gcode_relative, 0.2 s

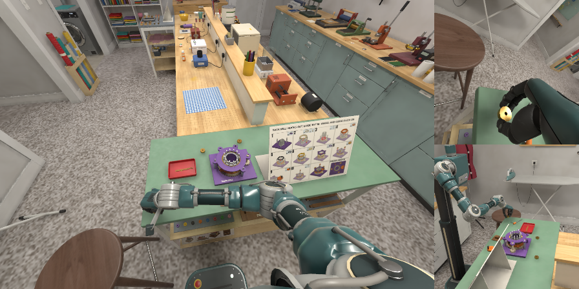R 387 195 44, 0 1 -100, 48 88 1, 19, tips 16 32 123, 24 65 125, 6 66 125, -10 41 56, -22 41 51. Base. Head -10 50. Camera 129 -15 731, 63 -11 -77, -18 -98 0

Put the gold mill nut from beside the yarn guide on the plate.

G91 G1 X5.8 Y-8.6 Z12.7 A-0.1 B-0.4 C-2.5 S3.4
M100 (thumb) -0.1 -1.1 1.0
M100 (ring) -0.9 1.7 -0.6
